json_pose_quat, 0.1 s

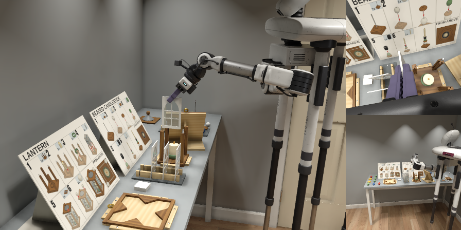R 742 121 308, 61 -22 -76, -34 -94 0, 2. Base. Camera 923 1584 672, -13 -95 -28, -99 12 3
{"arm": {"position": [0.742, 0.121, 0.308], "rotation": [0.058, 0.925, -0.161, 0.341], "gripper": 0.002}, "base": [0.000, 0.000, 0.000]}

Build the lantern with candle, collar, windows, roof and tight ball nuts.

{"arm": {"position": [0.740, 0.115, 0.304], "gripper": 0.000}}
